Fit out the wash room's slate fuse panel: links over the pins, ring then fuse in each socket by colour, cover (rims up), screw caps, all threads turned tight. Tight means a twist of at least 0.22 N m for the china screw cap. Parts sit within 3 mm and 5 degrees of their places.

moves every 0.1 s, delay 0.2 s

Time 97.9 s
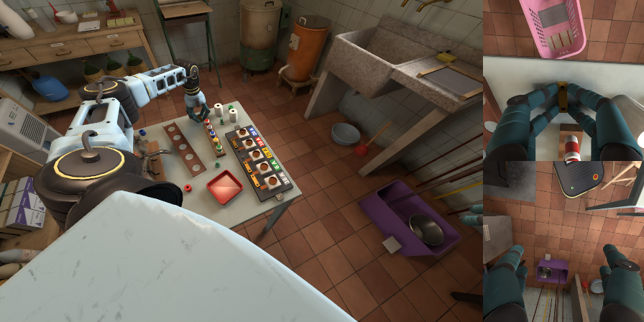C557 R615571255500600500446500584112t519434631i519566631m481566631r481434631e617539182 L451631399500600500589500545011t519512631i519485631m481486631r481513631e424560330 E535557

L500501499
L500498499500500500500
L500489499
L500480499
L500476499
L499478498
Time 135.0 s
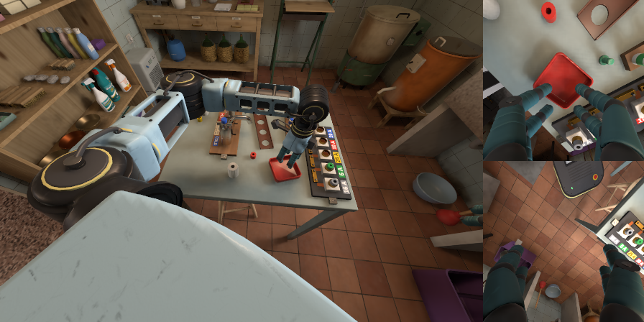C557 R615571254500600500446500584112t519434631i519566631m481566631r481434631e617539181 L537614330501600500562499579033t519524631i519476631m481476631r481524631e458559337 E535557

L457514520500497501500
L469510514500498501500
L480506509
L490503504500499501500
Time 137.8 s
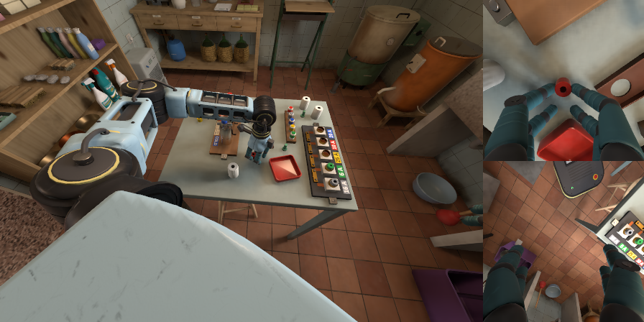C557 R615571254500600500446500584112t519434631i519566631m481566631r481434631e617539181 L517629340500600500557500582019t519517631i519482631m481485630r481516630e441563335 E535557

Lm500504498r500495498
L499498499t500493498i500512496m500500501r500500501
L500495499t500494498i500510497m500499501r500501501
L500487499m500498501r500501501
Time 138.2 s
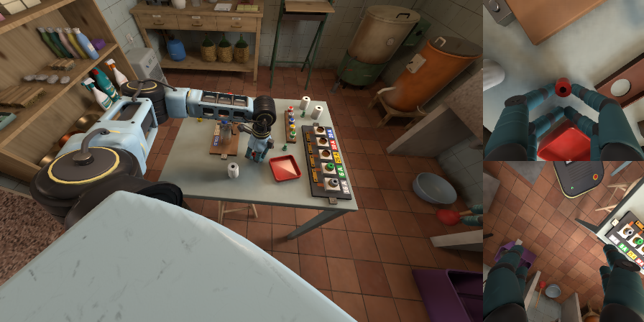C557 R615571254500600500446500584112t519434631i519566631m481566631r481434631e617539181 L517629340500600500557500582017t519516631i519483631m481494627r481508627e441563335 E535557

L499477499t500495499i500508498m500498501r500502501
L499467499t500496499i500507498m500497501r500503501
L499462499t500497499i500506498m500496501r500504501
L499466500i500505498m500496501r500504501
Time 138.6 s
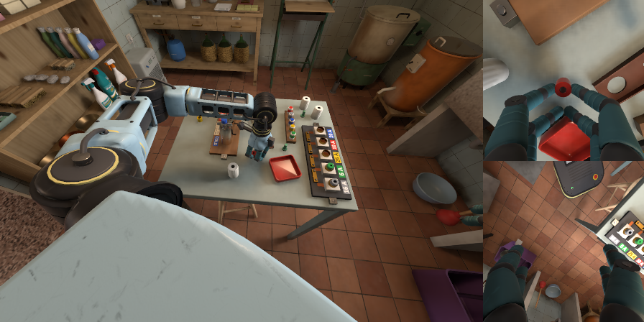C557 R615571254500600500446500584112t519434631i519566631m481566631r481434631e617539181 L517624340501600500557500582018t519517631i519482631m481492628r481509629e440560335 E535557

L499475500t500498499m500496501r500504501
L500486500t500496499i500507498m500500501r500501500
Lt500494498i500511497m500504499r500496499
L499498499t500491497i500514495m500509497r500491497
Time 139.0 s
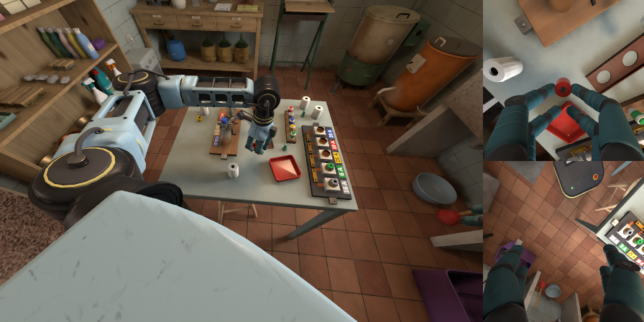C557 R615571254500600500446500584112t519434631i519566631m481566631r481434631e617539182 L517612340501600500557499582019t519517631i519482631m481488629r481514630e440557336 E535557

Lm500507497
Lt500492498i500511496m500503499r500497499
Lt500495499i500508497m500497501r500503501
Lt500496499i500506498m500495502r500505502 B507498500
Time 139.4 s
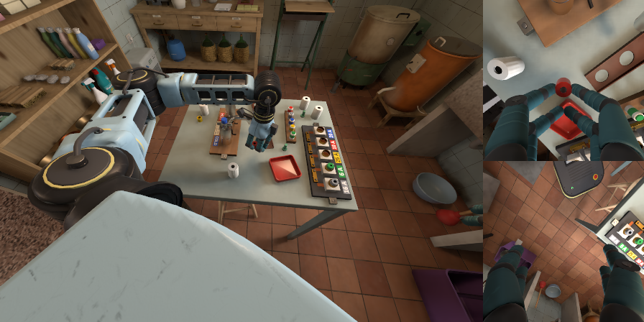C557 R615571254500600500446500584112t519434631i519566631m481566631r481434631e617539181 L517612340500600500557500582017t519517631i519483631m481494628r481508628e440557336 E535557

Lt500497499i500505499m500495502r500506502 B518495500
Li500504499m500495502 B530492500
Lt500498499i500504499m500496501r500504501 B540489500
Li500504499 B546487500
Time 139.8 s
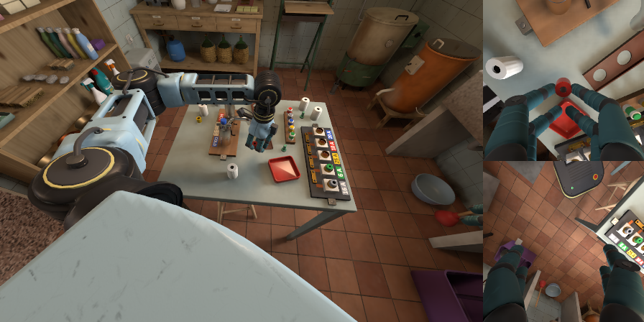C557 R615570255501600500446500584112t519434631i519566631m481566631r481434631e620539185 L518612341501600500557499582018t519517631i519482631m481489629r481512630e444557339 E535557

B548487500
Lt500495499i500508497m500503499r500497499 B546487499
Lt500492498i500512495m500508497r500492497 B541489499
Li500514495m500509497r500491497 B532491500
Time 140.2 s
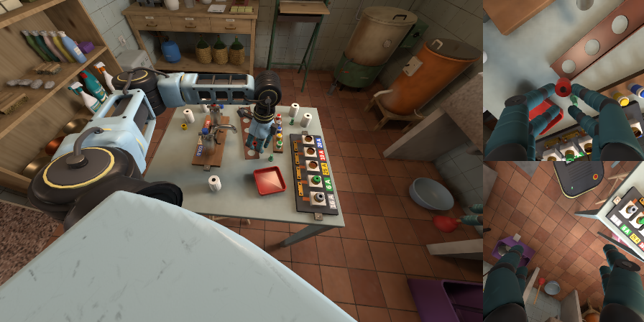C557 R615571255500600500446500584112t519434631i519566631m481566631r481434631e618539183 L517612340500600500557500582019t519517631i519482631m481486630r481515630e442557337 E535557

Li500512496m500505498r500495498 B520494500
Lt500495498i500509497m500499500r500501500 B508498500
Lt500496499i500507498m500496502r500504502
Lt500497499i500505499m500495502r500505502
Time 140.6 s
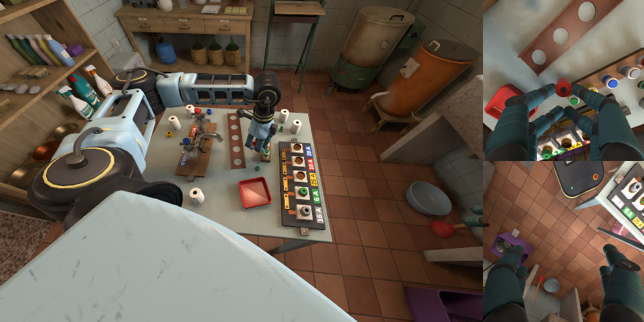C557 R614571254500600500446500584112t519434631i519566631m481566631r481434631e615539180 L516612339500600500557500582017t519517631i519483631m481493628r481508628e438557335 E535557

Lt500497499i500504499m500495502r500505502
Lt500498499i500504499m500496501r500504501
Li500504499m500497501r500503501
hold
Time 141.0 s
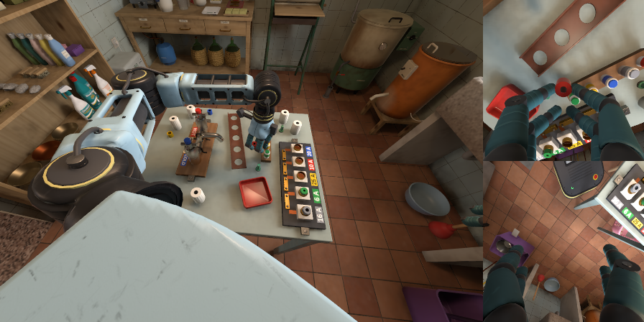C557 R615571255500600500446500584112t519434631i519566631m481566631r481434631e617539182 L517612340501600500557500582019t519517631i519482631m481488630r481513630e441557336 E535557

Lt500495499i500508497m500503499r500497499
Lt500493498i500511496m500506497r500494497
Lm500506497
Lm500504499r500497499
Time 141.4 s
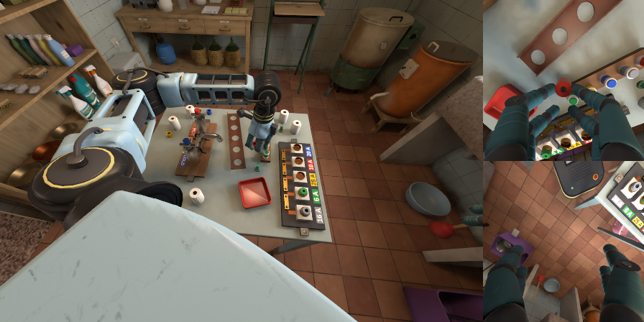C557 R615571254500600500446500584112t519434631i519566631m481566631r481434631e617539181 L517612340500600500557500582018t519517631i519483631m481488630r481514630e440557336 E535557

Lt500494498i500509497m500501500
Lt500495499m500499501r500501501
L502498498i500507498m500498501r500502501
L507496497499500499500t500496499i500506498m500497501r500503501
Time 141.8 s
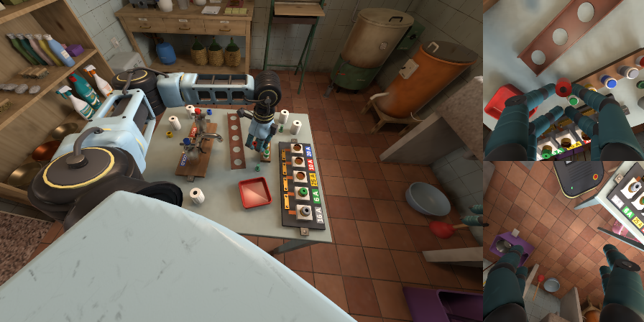C557 R615571254500600500446500584112t519434631i519566631m481566631r481434631e617539181 L517612340500600500557500582018t519517631i519483631m481492628r481510628e440557336 E535557

L517493496499500498500t500497499i500505498m500496501r500504501
L529490494498500496500i500504499m500496501r500504501
L541489491497500495500t500498499r500503501
L551490488496500493500t500497499i500505499r500501501
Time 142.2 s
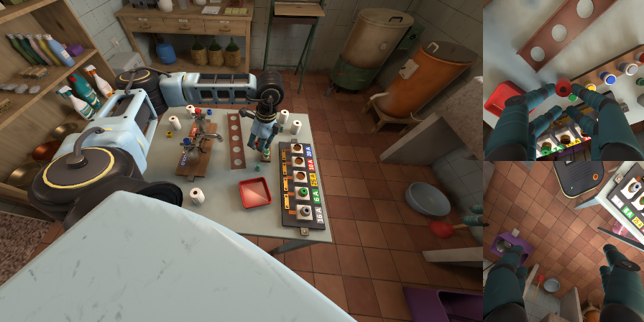C557 R615571254500600500446500584112t519434631i519566631m481566631r481434631e617539182 L521611339502600499557500582018t519517631i519482631m481489629r481513629e445557337 E535557

L557496486495500493500t500495499i500508498m500502500r500498500
L558504486495500492500t500494498i500510496m500505498r500495498
L554512487495500493500
L547518489496500493500t500495499i500508498m500501500r500499500
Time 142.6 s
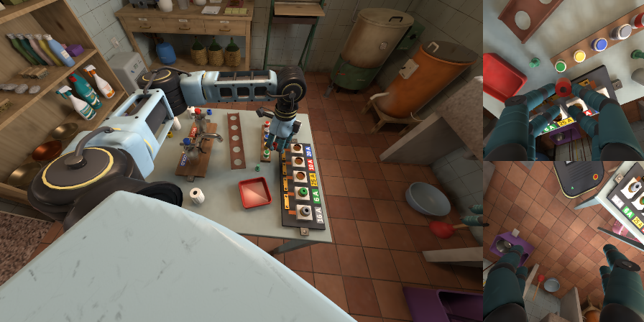C557 R615571254500600500446500584112t519434631i519566631m481566631r481434631e617539181 L539608335509599493557500582018t519517631i519482631m481488630r481514630e460559337 E535557

L537520492497500494500t500496499i500506498m500498501r500502501
L525517494t500497499m500497501r500503501
L514511496500500497500i500505499m500497501r500503501
L506505498t500498499i500504499m500497501r500503501
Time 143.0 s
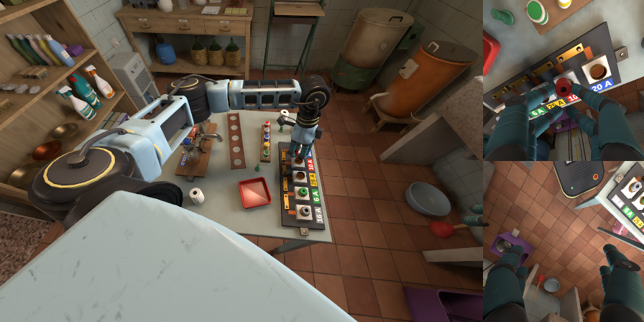C557 R614571254500600500446500584112t519434631i519566631m481566631r481434631e616539181 L555614332515598488558501582018t519517631i519482631m481490629r481512629e471563334 E535557

L501502499m500497501
Lt500497499i500505498m500499500r500501500
Lt500496499i500507498m500502500r500498499
Lt500494499i500509497m500504499r500496499
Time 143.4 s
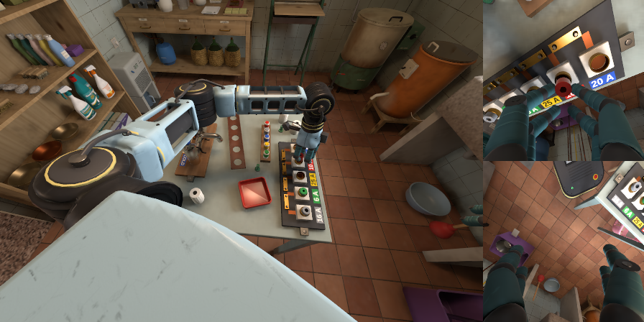C557 R614571254500600500446500584112t519434631i519566631m481566631r481434631e616539181 L558616331517598488558500582019t519517631i519482631m481487630r481515630e472563334 E535557

Lt500493498i500510496m500505498r500495498
Lt500494498i500509497m500503499
Lt500496499i500507498m500499500r500501500
Lt500497499i500506498m500497501r500503501
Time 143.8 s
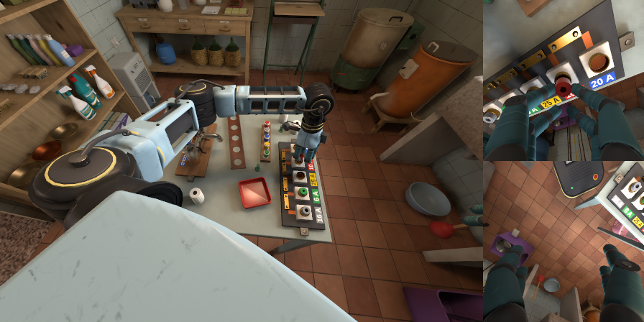C557 R614571254500600500446500584112t519434631i519566631m481566631r481434631e616539181 L558616331517598488558500582018t519517631i519483631m481491629r481510629e472563334 E535557

Li500505498m500496501r500504501
Lt500498499i500504499m500497501r500503501
Lm500497501r500503501
Lt500496499i500506498m500500501r500500501
Lt500494498i500510497m500504499r500496499
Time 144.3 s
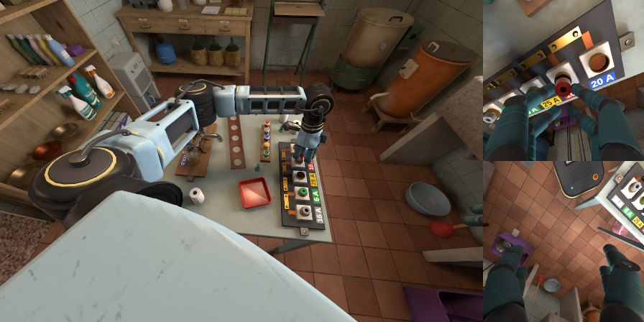C557 R614571254500600500446500584112t519434631i519566631m481566631r481434631e616539181 L558616331517598488558500582019t519517631i519482631m481488630r481514630e472563334 E535557

Lt500493498i500511497m500506498r500494498
Lt500495498i500509497m500503498r500497498
Lt500496499i500507498m500499500r500501500
Lt500497499i500506498m500497501r500503501
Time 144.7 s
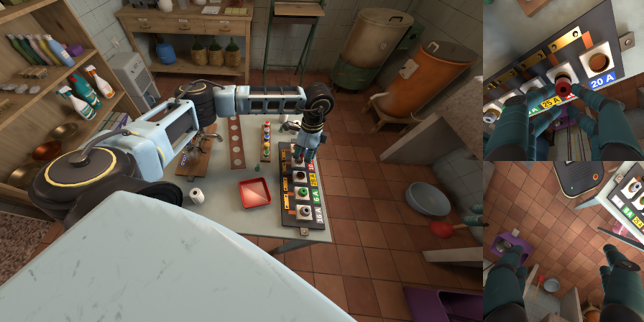C557 R614571254500600500446500584112t519434631i519566631m481566631r481434631e616539181 L558616331517598488558500582018t519517631i519483631m481491629r481511629e472563334 E535557

L499500499i500505499m500496502r500504502
L499501499
L500502498499499500500m500499500
L500503499
L499503499t500497499i500505498m500499500
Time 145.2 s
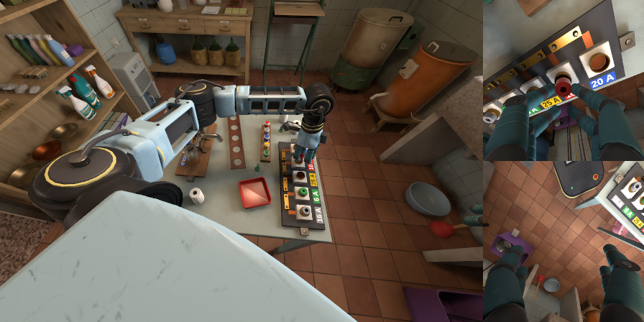C557 R614571254500600500446500584112t519434631i519566631m481566631r481434631e616539181 L558617331517598488558500582019t519517631i519482632m481488630r481514630e472564334 E535557

L498503500
L498503500
L497502501i500506498m500501500r500499499
L497502501t500496499i500508498m500502499r500498499
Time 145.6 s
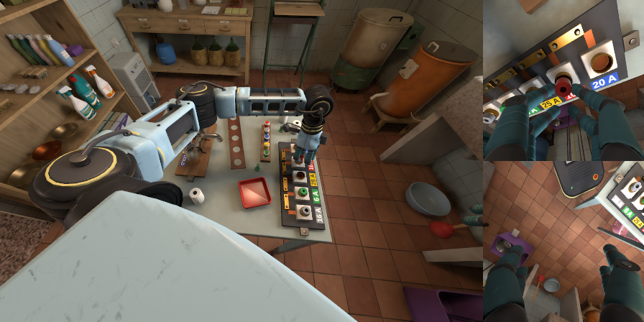C557 R614571254500600500446500584112t519434631i519566631m481566631r481434631e616539181 L558618331517598488557500582019t519517631i519482631m481487630r481514630e472564334 E535557

L497502501t500495499m500503499r500497499
L499504499502501502500
L501506497505501507500r500499500
L503506496508500511500t500497499i500506498m500499500r500501500
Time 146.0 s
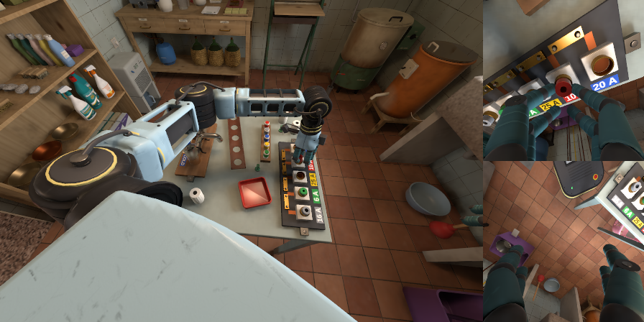C557 R614571254500600500446500584112t519434631i519566631m481566631r481434631e616539181 L558619331517598488557500582018t519517631i519483631m481489629r481512629e472565334 E535557

L503506497510500513500i500505498m500498501r500503501
L502504497509500511500t500498499i500504499m500497501
L501502499m500497501r500503501
Li500504499
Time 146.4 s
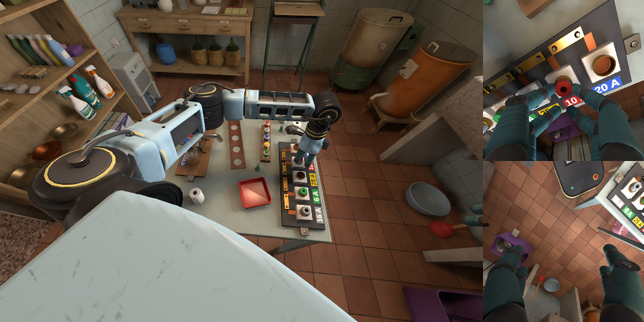C557 R614571254500600500446500584112t519434631i519566631m481566631r481434631e616539181 L559621330504600497557500582018t519517631i519482631m481489629r481513630e481563331 E535557

Lt500496499i500506498m500501500r500499500
Lt500494499i500509497m500504499r500496499
Lt500494498i500510496m500505498r500495498
L499500499t500497499i500505498m500502499r500498499
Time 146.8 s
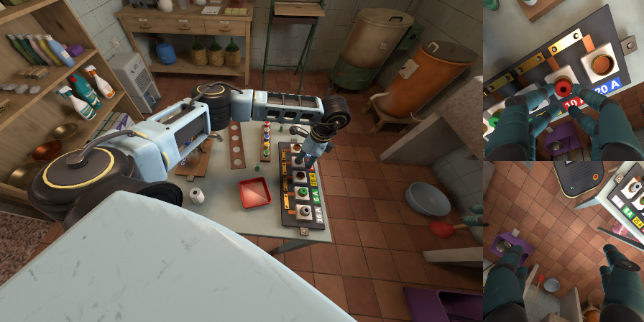C557 R614571254500600500446500584112t519434631i519566631m481566631r481434631e617539182 L559622330500600500557500582018t519517631i519482631m481487630r481514630e482562331 E535557

Lt500500499i500501500m500498501r500502501
Lt500503500i500498500m500494501r500506501
Lt500504500i500496500m500492501r500508501
Lt500507500i500493500m500490501r500509501
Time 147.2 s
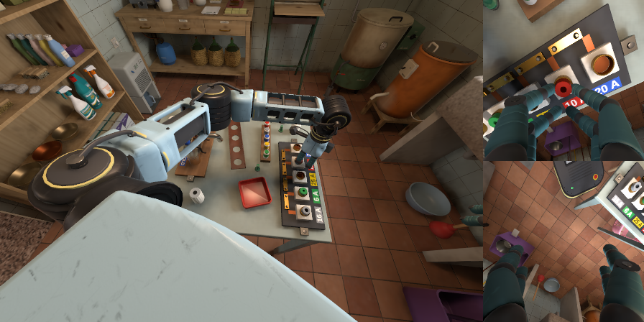C557 R614571254500600500446500584112t519434631i519566631m481566631r481434631e616539182 L559622330500600500557500582019t519518631i519482631m481489629r481512630e482562331 E535557

Lt500505500i500493500m500491501r500507501
Li500496500r500505501
Li500499500
L497497500i500501500m500498500r500502500
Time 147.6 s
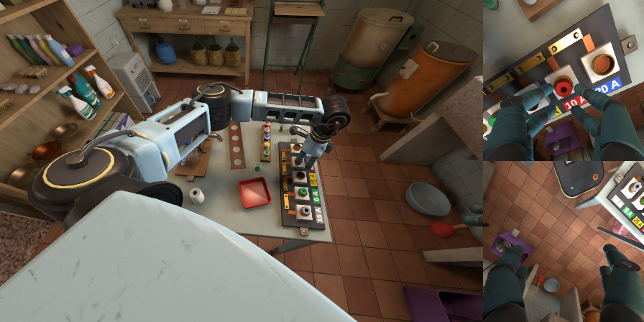C557 R614571254500600500446500584112t519434631i519566631m481566631r481434631e616539181 L559622330501600500557500582032t519524631i519475631m481479631r481521631e482562330 E535557

L496493501
L490487502500501500500
L480481505500503500500
L467477508500504500500
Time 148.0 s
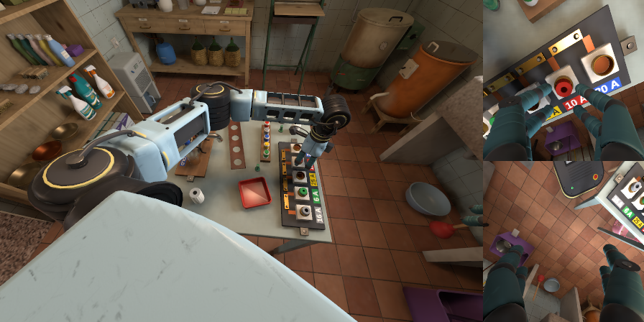C557 R614571254500600500446500584112t519434631i519566631m481566631r481434631e616539181 L559621330501600500558500582032t519524631i519476631m481477631r481524631e481562331 E535557

L454475511500506500500
L445475514499508501500
L440476515499509501500
L438477516499509501500
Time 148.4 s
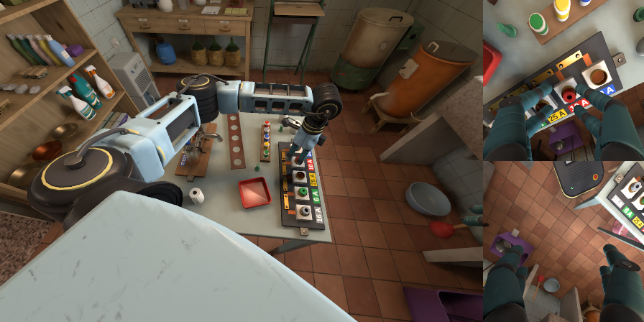C557 R614571254500600500446500584112t519434631i519566631m481566631r481434631e616539181 L547613333501600500562499578032t519524631i519476631m481476631r481524631e467558336 E535557

L437477516500509501500
L436477516500509501500
L436477516500509501500
L436477516499509501500
